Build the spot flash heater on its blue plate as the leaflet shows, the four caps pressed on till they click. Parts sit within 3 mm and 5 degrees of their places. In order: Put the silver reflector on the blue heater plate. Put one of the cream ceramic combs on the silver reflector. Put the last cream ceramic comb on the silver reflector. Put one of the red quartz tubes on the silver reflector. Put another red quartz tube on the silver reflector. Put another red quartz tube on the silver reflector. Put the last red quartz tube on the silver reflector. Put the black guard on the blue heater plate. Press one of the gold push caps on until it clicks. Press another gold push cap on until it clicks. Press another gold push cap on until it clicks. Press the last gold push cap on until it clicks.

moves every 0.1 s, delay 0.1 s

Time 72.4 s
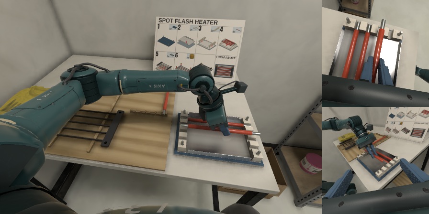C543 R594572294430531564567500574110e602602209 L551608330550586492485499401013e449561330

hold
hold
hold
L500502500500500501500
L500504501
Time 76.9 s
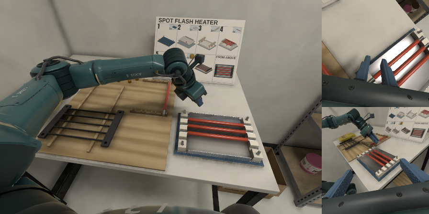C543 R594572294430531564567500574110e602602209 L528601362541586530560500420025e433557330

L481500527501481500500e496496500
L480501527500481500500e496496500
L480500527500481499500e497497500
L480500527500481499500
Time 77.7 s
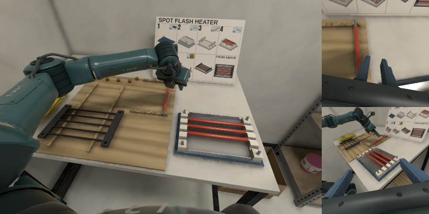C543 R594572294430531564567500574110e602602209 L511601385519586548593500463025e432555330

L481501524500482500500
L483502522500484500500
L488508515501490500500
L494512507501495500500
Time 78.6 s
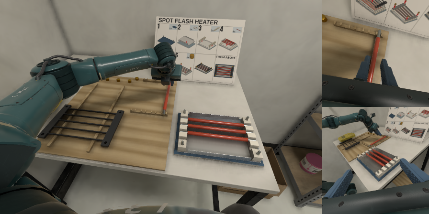C543 R594572294430531564567500574110e602602209 L503604394507585552599500486025e434557330

L500518500
L500522500
L500521501
L500518501
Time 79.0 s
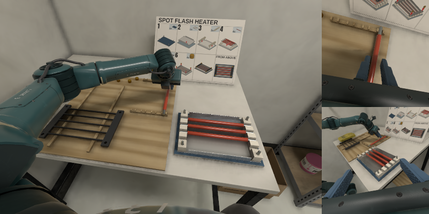C543 R594572294430531564567500574110e602602209 L503611394507585552599500486025e435560329

L500516500
L501509499
hold
L500500500
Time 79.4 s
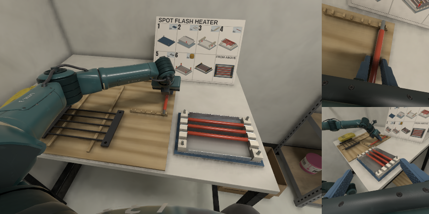C543 R594572294430531564567500574110e602602209 L503617394507585552599500486025e435562329

L500500500499500500484
hold
L500500500
hold
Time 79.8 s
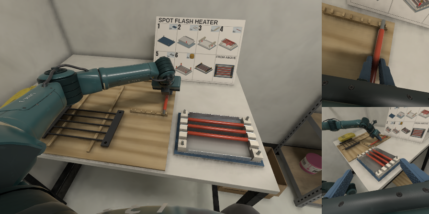C543 R594572294430531564567500574110e602602209 L504617394507586551599500486014e436562329

hold
hold
L499491500
L500480499
L503467495501503500500
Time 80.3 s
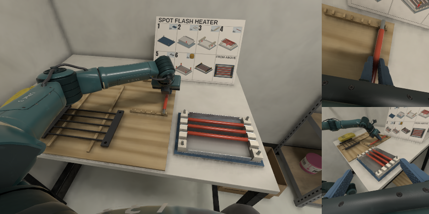C543 R594572294430531564567500574110e602602209 L503613394507586551599500486013e435560329

L508462489501507500500
L513472481500512500500
L518488474500517500500e493492500
L519498471500519500500
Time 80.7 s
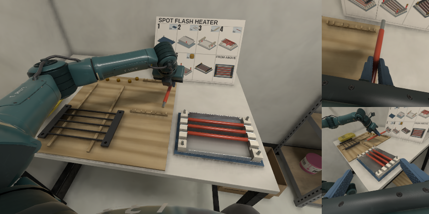C543 R594572294430531564567500574110e602602209 L509602386515585550595500470013e432556330

L520499470500519500500
L520500470500519500500
L520500470500519500500
L519500470500519500500
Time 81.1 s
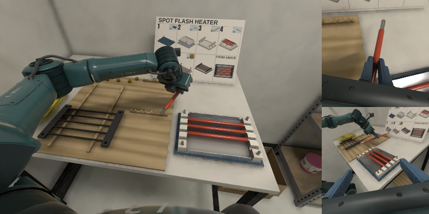C543 R594572294430531564567500574110e602602209 L517602374528585544583500445013e430556329

L519500469500519500500
L519500469500519500500
L520500469500519500500
L519500469500519501500
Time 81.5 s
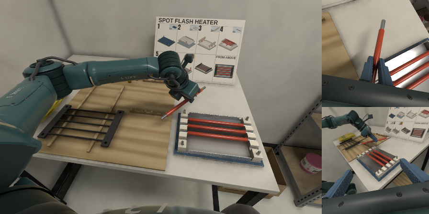C543 R594572294430531564567500574110e602602209 L526602361539585534565500424013e431557329

L519500469500519501500
L519500469500520500500
L518500470500519500500
L518500469499519500500
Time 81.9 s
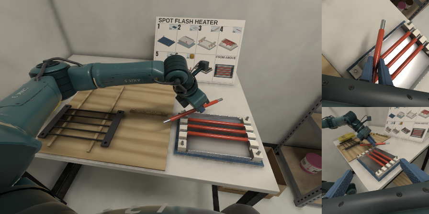C543 R594572294430531564567500574110e602602209 L534602348547586521541501409013e434557330

L519500468499519500500
L518500469500519500500
L518500469500519500500
L517499469500519500500e515498502
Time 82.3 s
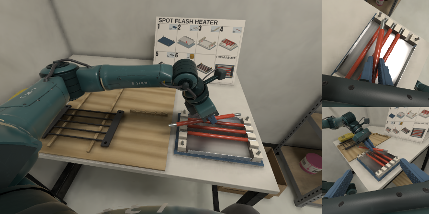C543 R594572294430531564567500574110e602602209 L542602335551586507514500401013e440558331

L517500470500519500500
L516505472500517500500
L513511476500514500500
L508516485500509500500
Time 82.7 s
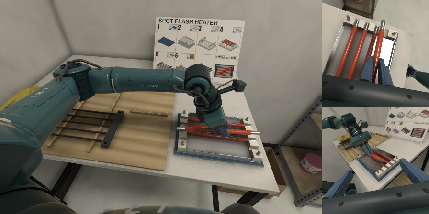C543 R594572294430531564567500574110e601602209 L549605323551586494489499401013e447560331

L503517495
L501512500
L500504500
hold
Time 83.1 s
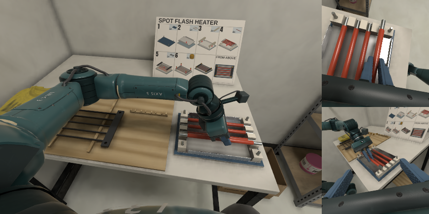C543 R594572294430531564567500574110e601602209 L550610322550586492486499401013e448562330

hold
L500500500
L500502500
L501504500500500501500
L501505500
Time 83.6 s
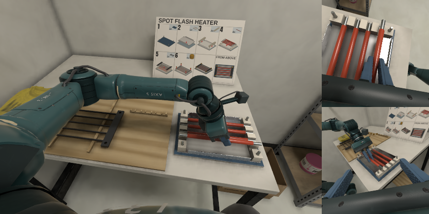C543 R594572294430531564567500574110e602602209 L550610322550586492486499401013e448562330

L500505500
L500505501
L500505501
L500505500
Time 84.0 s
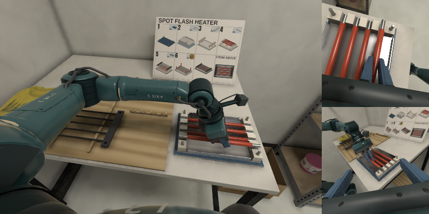C543 R594572294430531564567500574110e602602209 L550613322550586492486499401013e448563330

L500506500
L500506500
L500505500
L500505500
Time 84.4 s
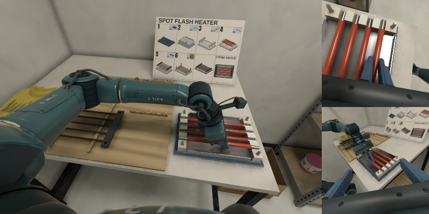C543 R594572294430531564567500574110e601602209 L550615322550587492486499401013e448564329

L500505500
L500506500
L500505500
L500503500
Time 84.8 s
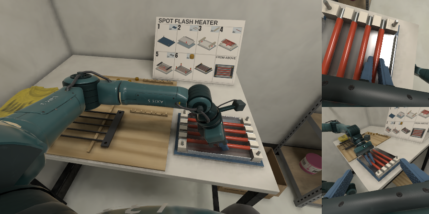C543 R594572294430531564567500574110e602602209 L550617322550586492486499401013e448566329

L500502500
L500502500500500501500
hold
L500500500500500500500
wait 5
L500500500500500501510
L500500500500500501509
hold
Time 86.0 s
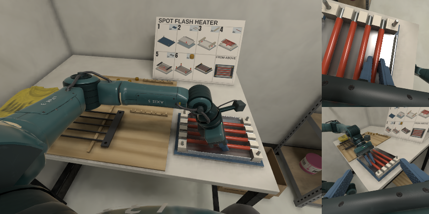C543 R594572294430531564567500574110e601602209 L550617322549587492485499401022e449565329

hold
L500497500
L500489500
L500477500
L499464500
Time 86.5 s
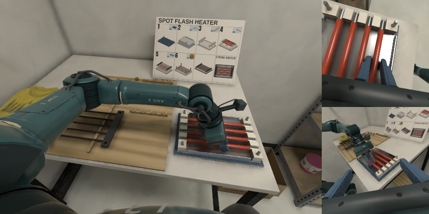C543 R594572294430531564567500574110e602602209 L550614322549587492486499401022e449563330

L495457502500500500540
L487455505500500501540
L477461509500500501540
L465475516501500501540
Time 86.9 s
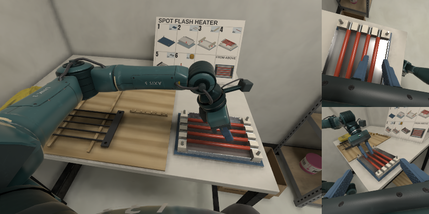C543 R594572294430531564567500574110e601602209 L546596324549587492486499401041e444555332

L456490521501500501534
L451498522500500501500
L451500522500501502500
L451501522
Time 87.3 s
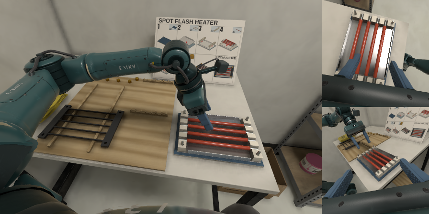C543 R594572294430531564567500574110e602602209 L527591332548587493486500401077e426553328

L452501522500500502500
L451501522e462492483
L452501522500500502500
L452501523
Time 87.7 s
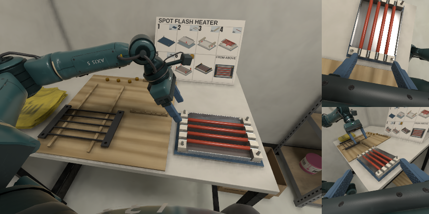C543 R594572294430531564567500574110e601602209 L507591341546588493486499401079e409550321

L451501522500500502500
L450501521
L450501518501500502500
L449501515
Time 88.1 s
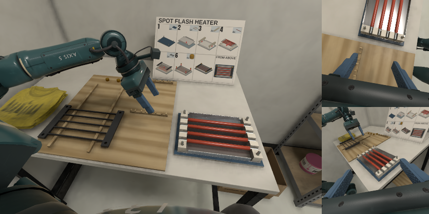C543 R594572294430531564567500574110e601602209 L485592349545589492486499401079e397548312

L448501510500500502500
L447501505500499502500
L447501500500499502500
L447500495500500502500
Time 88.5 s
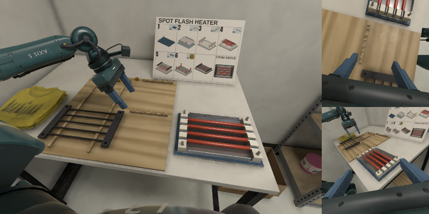C543 R594572294430531564567500574110e601602209 L463592352543590493486499401079e387545301

L448501491
L449501488500500502500
L450501487
L452501487500500502500
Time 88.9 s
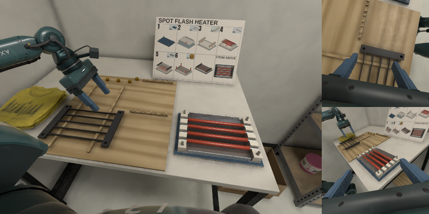C543 R594572294430531564567500574110e601602209 L441592348541591493486499401079e378539287

L459503489e490492474
L474508492e494497483
L488510497
L496507499
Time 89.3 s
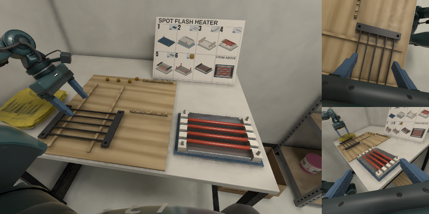C543 R594572294430531564567500574110e602602209 L427594343541591493486499401079e375536279

L499502500
hold
hold
L500509501
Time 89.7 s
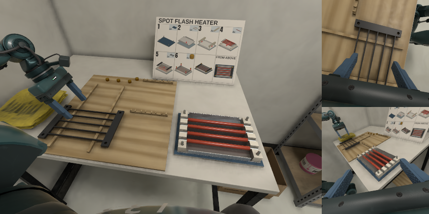C543 R594572294430531564567500574110e601602209 L426595343541591493486499401079e375536279

L500519501
L500529501
L500534501501500501500
L501530501
